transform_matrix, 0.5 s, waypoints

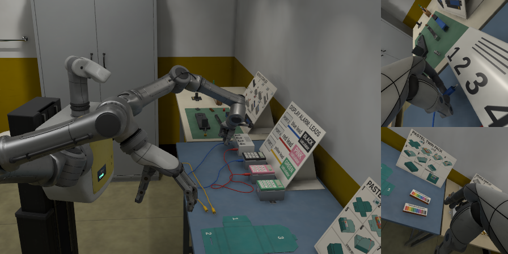R 442 -448 378, 0 0 -100, 100 0 0, 104, tips 9 -10 133, 25 112 135, 6 113 135, -11 113 131. L 512 709 29, -23 -5 -97, 25 -97 0, 0, tips 18 -42 122, 19 -62 123, 7 -49 68, -11 -47 60. Base. Camera 619 -1275 886, -13 92 -36, 99 15 1
right matrix: 0.000 1.000 -0.002 0.442 1.000 0.000 -0.001 -0.448 -0.001 -0.002 -1.000 0.378; gripper: 0.104; thumb: 0.009 -0.010 0.133; index: 0.025 0.112 0.135; middle: 0.006 0.113 0.135; ring: -0.011 0.113 0.131
left matrix: 0.941 0.245 -0.234 0.512 0.239 -0.970 -0.054 0.709 -0.240 -0.005 -0.971 0.029; gripper: 0.000; thumb: 0.018 -0.042 0.122; index: 0.019 -0.062 0.123; middle: 0.007 -0.049 0.068; ring: -0.011 -0.047 0.060
base: 0.000 0.000 0.000

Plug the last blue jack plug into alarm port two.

right matrix: 0.000 1.000 -0.003 0.442 1.000 0.000 -0.001 -0.448 -0.001 -0.003 -1.000 0.378; middle: 0.007 0.113 0.135
left matrix: 0.938 0.262 -0.226 0.524 0.257 -0.965 -0.053 0.710 -0.232 -0.009 -0.973 0.030; thumb: 0.020 -0.068 0.108; index: 0.024 -0.039 0.108; ring: -0.011 -0.046 0.060
